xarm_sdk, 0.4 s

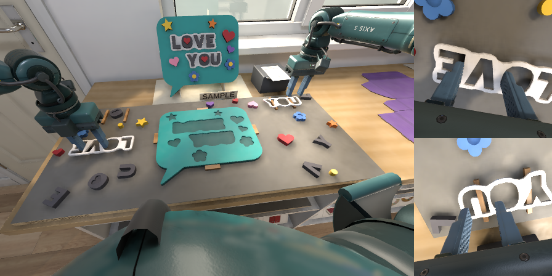R 511 -469 64, 0 0 -100, 16 99 0, 32. L 474 197 42, 0 0 -100, -15 -99 0, 50. Base. Head -16 48. Camera 105 -22 390, 64 -19 -74, -28 -96 0
right.set_servo_cartesian([510.9, -468.7, 63.9, -179.7, -0.2, 170.9])
right.set_gripper_position(246)
left.set_servo_cartesian([473.5, 197.4, 41.7, -179.9, 0.0, -8.6])
left.set_gripper_position(385)
base.move(0.0, 0.0, 0.0)
head.move(-16.4, 47.9)

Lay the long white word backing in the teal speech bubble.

left.set_servo_cartesian([474.5, 145.4, 60.1, -180.0, 0.0, 19.8])
left.set_gripper_position(339)
base.move(-0.1, 0.0, 0.0)
